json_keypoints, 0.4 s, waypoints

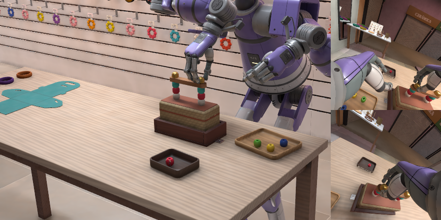R 544 108 203, 0 0 -100, 96 -28 0, 21, tips 15 29 124, 25 65 125, 6 64 125, -10 41 57. L 512 261 226, 30 -76 -57, -93 -37 0, 22, tips 15 -21 124, 15 -73 125, 6 -43 74, -10 -40 66. Base. Camera 1856 1077 736, -71 -60 -36, -63 77 -5
{"right": {"points": [543.3, 108.7, 322.8, 523.8, 114.0, 202.8, 563.2, 102.4, 202.9], "thumb": [14.9, 28.8, 124.2], "index": [24.7, 65.4, 125.4], "middle": [6.3, 64.3, 125.2], "ring": [-10.0, 41.5, 57.3]}, "left": {"points": [476.0, 352.7, 294.0, 492.9, 253.2, 225.8, 531.7, 268.6, 225.7], "thumb": [15.0, -21.4, 124.1], "index": [15.2, -72.8, 125.5], "middle": [6.4, -43.5, 74.0], "ring": [-9.9, -40.2, 65.8]}, "base": [0.0, 0.0, 0.000]}

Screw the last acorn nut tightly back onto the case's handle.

{"right": {"points": [544.4, 107.5, 324.0, 523.6, 92.7, 204.2, 563.8, 121.3, 203.8], "thumb": [14.6, 24.1, 124.2], "index": [24.5, 68.3, 125.4], "middle": [6.3, 68.8, 125.2], "ring": [-10.0, 40.3, 63.8]}, "left": {"points": [476.1, 352.2, 294.4, 493.0, 252.8, 226.1, 531.7, 268.2, 226.0], "thumb": [15.3, -21.5, 124.1], "index": [15.2, -72.0, 125.4], "middle": [6.4, -43.6, 74.2], "ring": [-9.9, -40.0, 65.4]}, "base": [-0.1, 0.1, 0.000]}
